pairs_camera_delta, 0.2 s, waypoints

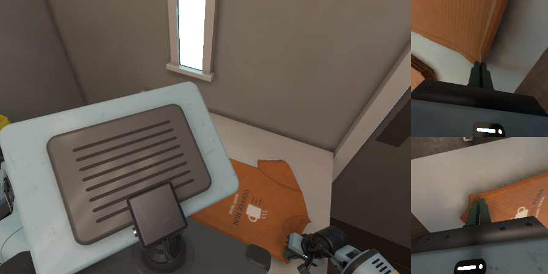R 292 421 788, -30 59 75, -86 -50 6, 5. L -251 232 938, 15 34 93, -39 88 -27, 4. Base. Camera 887, 5 -71 -70

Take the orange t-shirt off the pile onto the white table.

R: position x=-6 y=+14 z=+0 rotation rx=-0.9 ry=+1.1 rz=-1.2 grip=-2 | L: position x=-6 y=+14 z=+0 rotation rx=-1.8 ry=-0.8 rz=+0.6 grip=-4 | base forward=+0 left=+0 turn_left=+0.0
